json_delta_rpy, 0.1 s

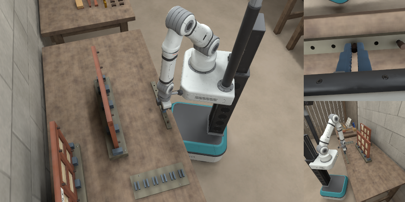R 248 277 36, 0 0 -100, -43 90 0, 9. Base. Camera 177 1111 1334, 9 -56 -82, -99 -16 0

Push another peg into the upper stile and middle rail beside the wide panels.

{"arm": {"position": {"x": 0.0, "y": 0.0, "z": 3.0}, "grip": 0.00}}
